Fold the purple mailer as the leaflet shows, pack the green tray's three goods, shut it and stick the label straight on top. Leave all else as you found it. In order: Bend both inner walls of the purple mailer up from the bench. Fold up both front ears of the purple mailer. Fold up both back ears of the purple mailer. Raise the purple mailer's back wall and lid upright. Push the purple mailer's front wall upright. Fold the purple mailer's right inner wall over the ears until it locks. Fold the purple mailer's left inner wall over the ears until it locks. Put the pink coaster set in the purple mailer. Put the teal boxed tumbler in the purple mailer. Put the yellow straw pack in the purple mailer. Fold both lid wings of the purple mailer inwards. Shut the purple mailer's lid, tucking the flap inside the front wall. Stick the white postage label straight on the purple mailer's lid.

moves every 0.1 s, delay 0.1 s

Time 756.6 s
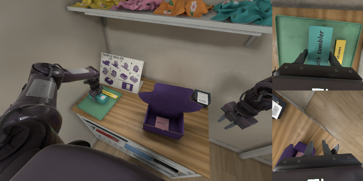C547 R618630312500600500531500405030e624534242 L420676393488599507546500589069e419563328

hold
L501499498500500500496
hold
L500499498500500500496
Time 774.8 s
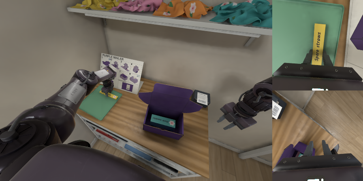C547 R618631312500600500531500405030e624535242 L439681406485599508545500589034e447575334

hold
hold
hold
L502482494
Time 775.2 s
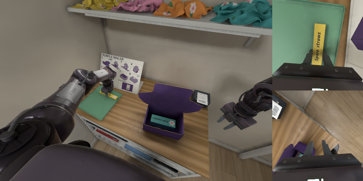C547 R618631312500600500531500405030e624535242 L439681406485599508545500589034e445575334

L506466489
L515467478500498500500
L525477466
L531481460500498500500
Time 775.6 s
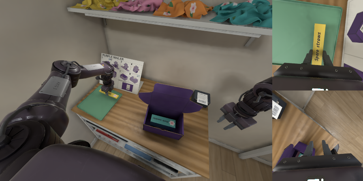C547 R618631312500600500531500405030e624535242 L444670399485598508544500590034e433564334

L533483459499497500500
L533484460499497500500e494489498
L532484460500497500500
L532484459500498500500
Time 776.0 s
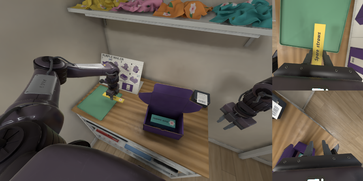C547 R618632312499600500531500405030e624535243 L460662380484598508540499592034e423557331

L531485459499498500500
L531484460499497500500
L533484460499497500500e512494506
Re499503503 L535486462500498500500e521488509
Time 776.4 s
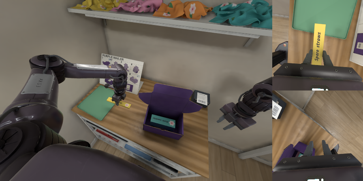C547 R618632312500600500531500405030e624535243 L473656364484598507536500593034e423556331

Re499501503 L536488465500498500500e529483511
L538490470499497500500e535486511
L541493474e540488510
L545496478500498500500e545493509
